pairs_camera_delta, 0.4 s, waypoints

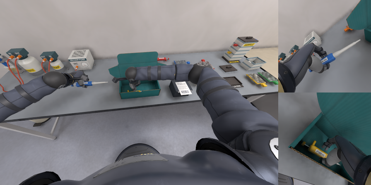R -33 -15 689, 16 74 65, -12 -64 76, 35, tips 15 21 125, 24 73 126, 6 70 125, -11 43 56, -22 42 51. L -345 -59 602, -2 44 90, 12 89 -44, 23, tips 15 -26 125, 23 -63 125, 6 -63 125, -11 -43 56, -22 -42 51. Base. Camera 584, 0 -59 -81

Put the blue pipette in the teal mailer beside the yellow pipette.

R: position x=+11 y=-55 z=-63 rotation rx=+5.2 ry=-0.9 rz=+1.6 grip=-2 thumb thumb_x=+0 thumb_y=+1 thumb_z=+0 index index_x=+0 index_y=-2 index_z=-1 middle middle_x=+0 middle_y=+1 middle_z=+0 ring ring_x=+0 ring_y=-2 ring_z=+6 little little_x=+1 little_y=-2 little_z=+5 | L: position x=+32 y=-3 z=+2 grip=-15 thumb thumb_x=+1 thumb_y=-22 thumb_z=-6 index index_x=-1 index_y=+11 index_z=-3 middle middle_x=+0 middle_y=+10 middle_z=-4 ring ring_x=+0 ring_y=+0 ring_z=+0 little little_x=+0 little_y=+0 little_z=+0 | base forward=+0 left=+0 turn_left=+0.0
